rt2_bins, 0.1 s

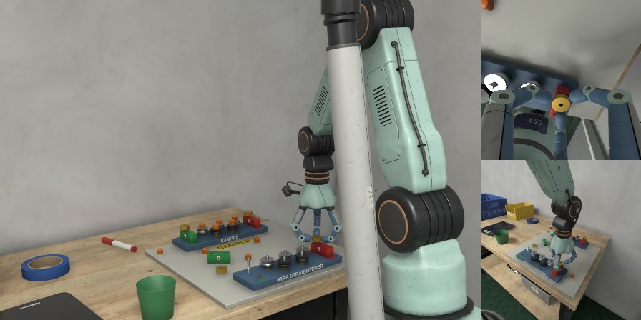R 311 -68 60, 0 0 -100, -27 -96 0, 31, tips 0 -24 132, 20 11 132, -21 12 133. Base. Camera -599 803 509, 80 -57 -19, -58 -81 -2

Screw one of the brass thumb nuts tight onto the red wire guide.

0 128 128 128 129 128 170 199 128 128 128 128 128 128 128 128 128 128 128 128
